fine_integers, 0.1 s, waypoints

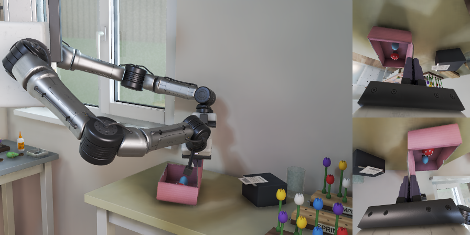R 584 -206 1112, 19 61 -76, -96 28 -2, 2. L 660 61 1115, -8 -34 -94, 96 -27 2, 2. Base. Camera 287 -1632 1573, 15 97 -21, 99 -15 2
58383,-20628,111238,-15172,20104,5326,247,65981,6103,111549,22993,17436,-3976,222,0,0,0

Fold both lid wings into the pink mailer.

57711,-20110,110837,-14119,20750,5019,0,65026,5964,110547,21981,18619,-3861,37,-7,-5,1
